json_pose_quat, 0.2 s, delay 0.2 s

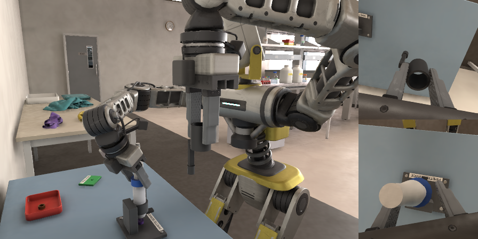R 449 -24 909, -49 -11 -86, -22 98 0, 56. L 484 261 1104, 0 0 -100, 15 99 0, 32. Base. Camera 755 553 1208, -60 -77 -20, -79 61 0
{"right": {"position": [0.449, -0.024, 0.909], "rotation": [0.259, 0.108, -0.960, 0.028], "gripper": 0.056}, "left": {"position": [0.484, 0.261, 1.104], "rotation": [0.001, 0.075, 0.997, -0.001], "gripper": 0.032}, "base": [0.000, 0.000, 0.000]}

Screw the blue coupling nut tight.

{"right": {"position": [0.448, -0.024, 0.909], "rotation": [0.258, 0.107, -0.960, 0.028], "gripper": 0.030}, "left": {"gripper": 0.019}}
